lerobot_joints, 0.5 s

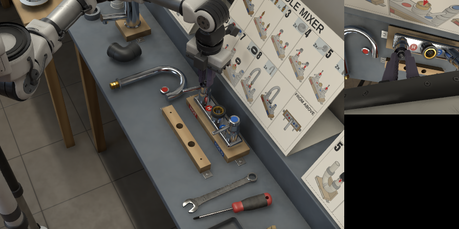R joints -40 95 81 105 83 97 88, 714 -105 129, -1 0 -100, 44 -90 -1, 15. Torso joints 608. Base. Camera 214 -896 1108, 29 57 -77, 90 -45 0
{"j1.pos": -40.1, "j2.pos": 95.0, "j3.pos": 81.5, "j4.pos": 104.9, "j5.pos": 82.7, "j6.pos": 97.3, "j7.pos": 88.3, "grip.pos": 14, "t1.pos": 607.6, "forward.pos": 0.0, "left.pos": 0.0, "turn_left.pos": 0.0}

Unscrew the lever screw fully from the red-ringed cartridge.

{"j1.pos": -39.7, "j2.pos": 92.6, "j3.pos": 79.5, "j4.pos": 105.2, "j5.pos": 85.0, "j6.pos": 99.7, "j7.pos": 150.3, "grip.pos": 0, "t1.pos": 607.2, "forward.pos": 0.0, "left.pos": 0.0, "turn_left.pos": 0.0}
